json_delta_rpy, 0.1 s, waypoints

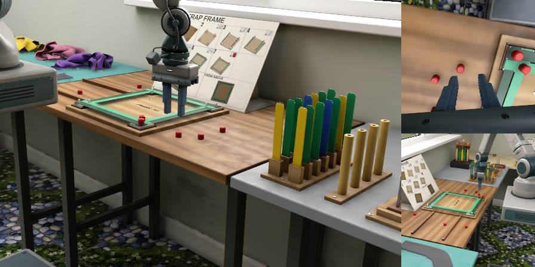R 378 -325 70, 0 0 -100, -20 98 0, 30. Base. Camera -549 -1202 422, 73 62 -31, 65 -76 3

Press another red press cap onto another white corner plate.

{"arm": {"position": {"x": 2.8, "y": -14.1, "z": -7.1}, "rotation": {"roll": -0.3, "pitch": -0.1, "yaw": -0.1}}, "base": {"forward": 0.0, "left": 0.0, "turn_left": 0.1}}
